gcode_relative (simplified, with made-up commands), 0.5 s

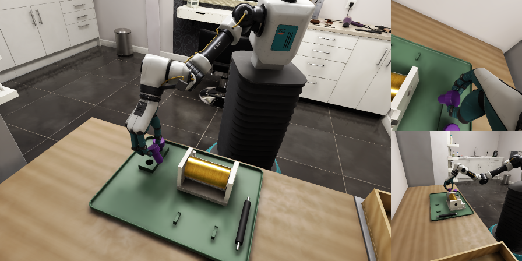R 581 -509 89, 4 21 -98, 81 -58 -10, 29, tips 15 25 124, 24 68 125, 7 68 125, -10 42 57, -22 41 51. Base. Camera 1081 -430 538, -79 7 -61, 3 100 7

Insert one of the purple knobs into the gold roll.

G91 G1 X2.0 Y6.8 Z-5.2 A17.6 B-10.5 C1.3 S14.2
M100 (ring) -0.5 1.5 -1.7
